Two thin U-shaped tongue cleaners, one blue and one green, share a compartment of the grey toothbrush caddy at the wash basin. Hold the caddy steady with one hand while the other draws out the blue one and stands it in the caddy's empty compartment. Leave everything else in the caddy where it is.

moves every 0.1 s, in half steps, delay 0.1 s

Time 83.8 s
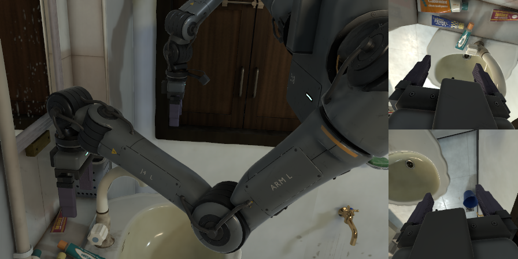C522 R491602518500600500504500600094e539483547 L443614415500600500504500600094e519590376

hold
R500496500 L500496500
R500488500e500488500 L500488500e500488500
R500476500e498474499 L500474500e500472500
R500464500e500462500 L500464500e500462500
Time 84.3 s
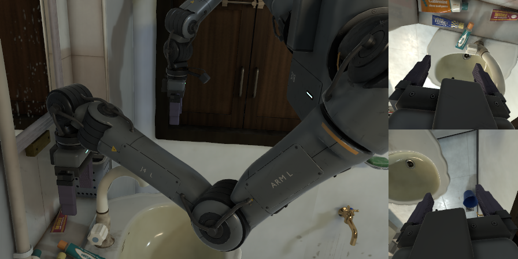C522 R491599518500600500504500600094e539480547 L443610415500600500504500600094e519587376

R500454500e503458499 L500454500e499458502
R500448500e507454500 L500448500e497456501
R500454500e503458499 L500454500e497458501
R500460500e500460500 L500460500e500460500
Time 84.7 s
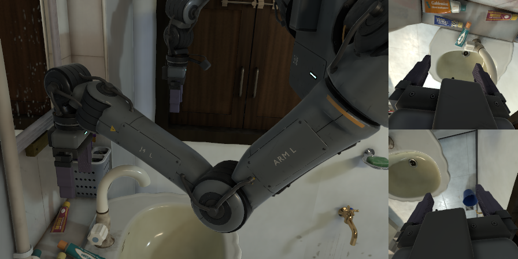C522 R491588518500600500504500600094e540470547 L443600415500600500504500600094e518578376

R500462500e500460500 L500462500e500460500
R500460500e500460500 L500460500e500460500
R500458500e500460500 L500460500e500460500
R500460500e500460500 L500460500e500460500
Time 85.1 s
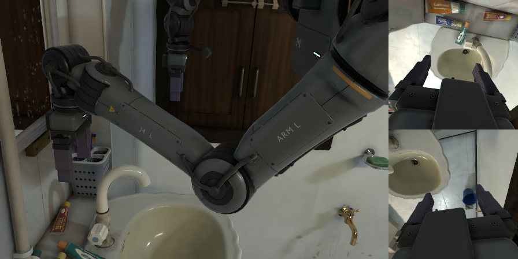C522 R491579518500600500504500600094e540461547 L443591415500600500504500600094e518569376

R500462500e500460500 L500462500e500460500
R500462500e498462499 L500462500e500460500
R500462500e500462500 L500462500e500460500
R500462500e500462500 L500462500e500462500
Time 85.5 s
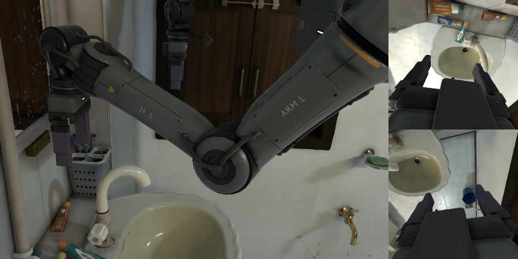C522 R491571518500600500504500600094e540453547 L443582415500600500504500600094e518560376

R500464500e498462499 L500464500e500462500
R500466500e497462501 L500466500e501462498
R500470500e494466501 L500470500e503462499
R500482500e494476501 L500482500e503474499
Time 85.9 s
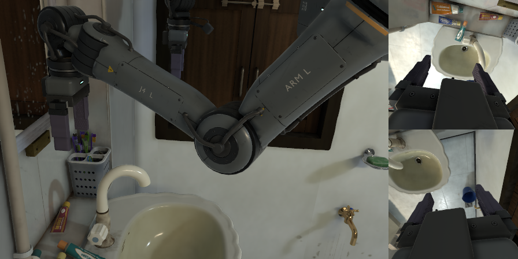C522 R491563518500600500504500600094e540444547 L443574415500600500504500600094e519551376

R500494500
hold
L500498500
hold
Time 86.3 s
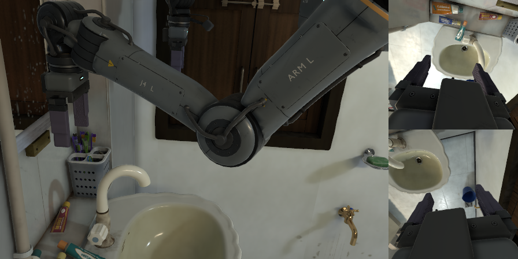C522 R491562518500600500504500600094e539443547 L443574415500600500504500600094e519550376

hold
B501499498
B505496489
B513490473
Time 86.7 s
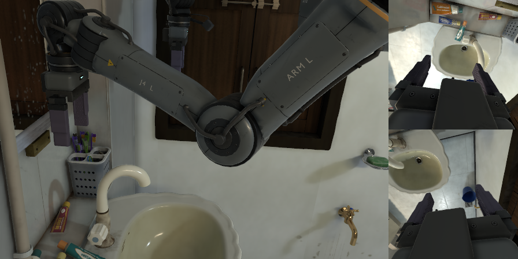C522 R492562519500600500506500600094e540443548 L443574417500600500506500600094e517550377

B520483457
B526478445
B529475437
B530474434
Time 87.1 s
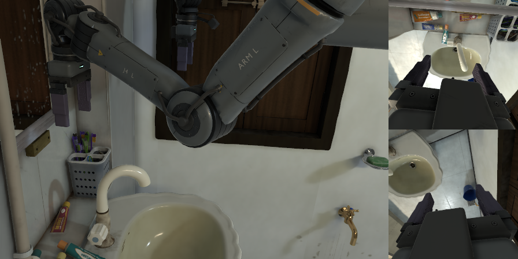C522 R499562542500600500522500598094e552443562 L435574449500600500522500598094e502550397

B529474436
B526477442
B522482452
B516487467
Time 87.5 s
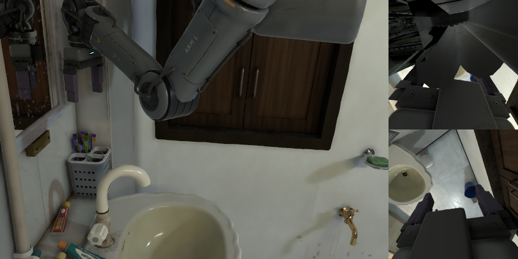C522 R512562565500600500539500592094e568443575 L432574485500600500539500592094e489550422

B508493484
hold
hold
hold
